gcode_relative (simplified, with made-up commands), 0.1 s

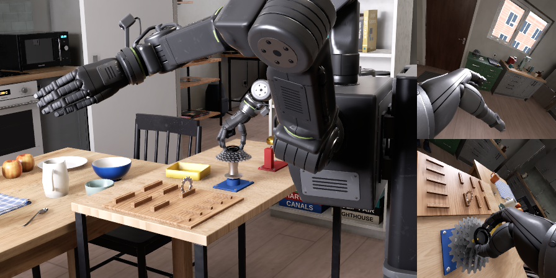R 481 -450 122, 4 -8 -100, 87 50 0, 38, tips 13 14 105, 20 64 106, 5 64 105, -9 36 47, -18 35 43. L 450 405 425, 89 4 -45, 4 -100 0, 81, tips 13 10 103, 18 -89 104, 3 -89 105, -11 -90 102, -24 -88 86. Base. Camera -186 1182 567, 41 -88 -23, -91 -41 -3

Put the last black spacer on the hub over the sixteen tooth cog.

T1 G91 G1 X0.0 Y0.0 Z0.0 A1.7 B1.0 C0.0 S22.7
T1 M100 (middle) 0.0 1.1 0.0
